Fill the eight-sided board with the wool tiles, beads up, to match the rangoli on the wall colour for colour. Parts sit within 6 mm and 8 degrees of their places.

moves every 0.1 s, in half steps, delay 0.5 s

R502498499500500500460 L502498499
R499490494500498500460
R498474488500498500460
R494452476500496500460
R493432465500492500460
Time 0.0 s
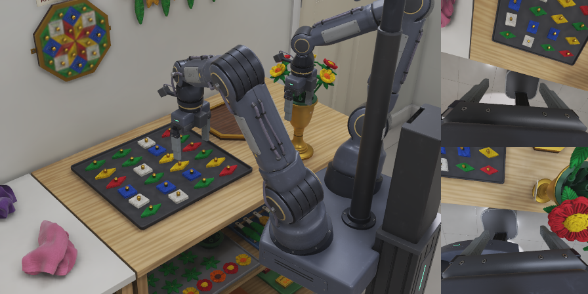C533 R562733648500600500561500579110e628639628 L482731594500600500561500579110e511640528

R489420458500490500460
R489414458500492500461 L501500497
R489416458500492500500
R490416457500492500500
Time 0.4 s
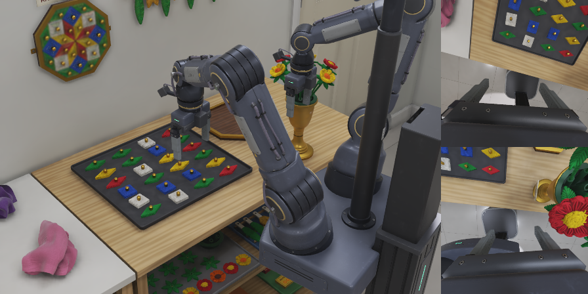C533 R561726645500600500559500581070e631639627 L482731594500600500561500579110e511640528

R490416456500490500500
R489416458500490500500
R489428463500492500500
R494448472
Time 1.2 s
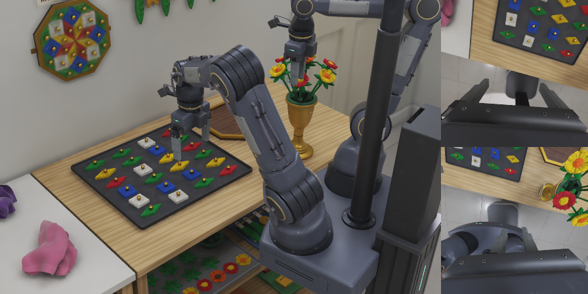C533 R555693629500600501548500587031e634640627 L482731594500600500561500579110e510640528

hold
hold
hold
R504498498
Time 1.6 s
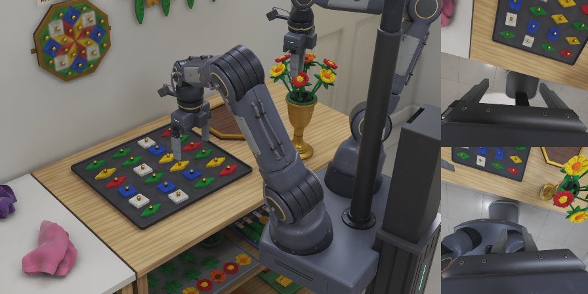C533 R555691628500600500548500588031e633640627 L482731594500600500561500579110e510640528

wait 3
R503500496 B500500502
B500499508
B499497516
R502498499 B498495525
B498494533
B498493541
B498492549
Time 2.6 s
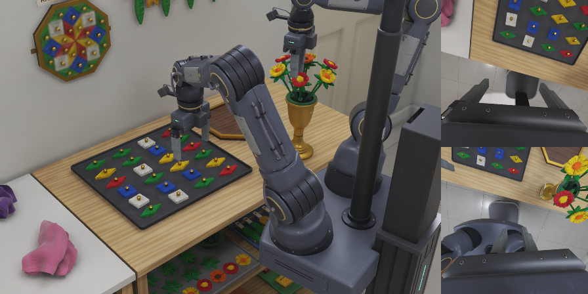C533 R554691627500600500547500588031e632640628 L482731593500600500560500580110e511640528

B497491556
B497490562
B497488569
B497487573
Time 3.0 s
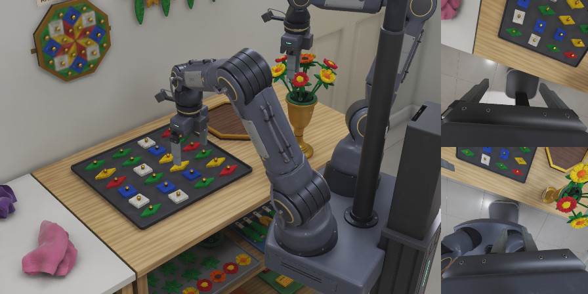C533 R551691626500600500539500592031e628640633 L481731585500600500553500585110e516640523

B496486578
B496486581
B496486584
B496485587
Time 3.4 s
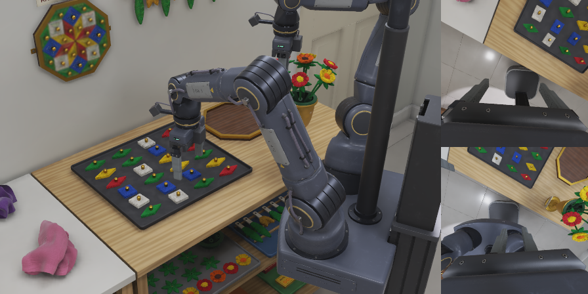C533 R543691621500600500523500597031e618640641 L481731569500600500538500593110e526640513

B496485587
B496485586
B496485588
B496485588
